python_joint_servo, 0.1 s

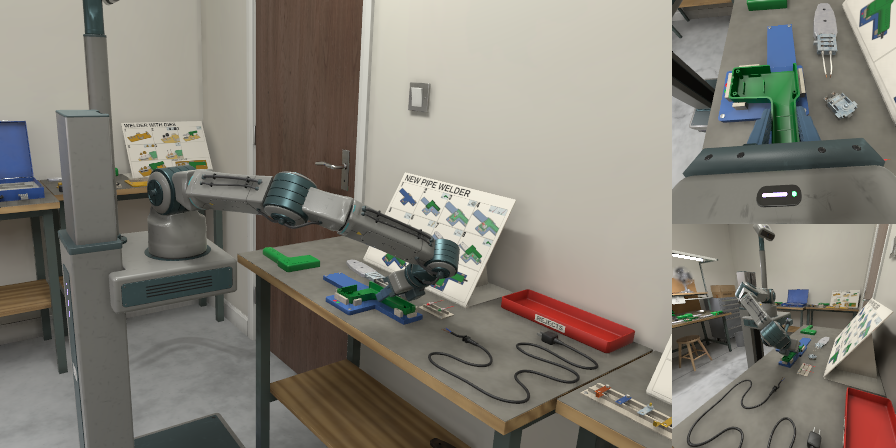R joints 74 81 54 56 -19 95 53, 465 -365 36, -3 76 -65, 100 5 1, 35. Torso joints 513. Base. Camera -381 -1398 575, 53 80 -26, 84 -54 4
arm.servo_j([1.295, 1.410, 0.943, 0.986, -0.323, 1.655, 0.924])
arm.gripper.move(0.035)
torso.move(0.513)
base.move(0.000, 0.000, 0.000)

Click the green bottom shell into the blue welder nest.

arm.servo_j([1.296, 1.404, 0.942, 0.992, -0.326, 1.647, 0.924])
arm.gripper.move(0.050)
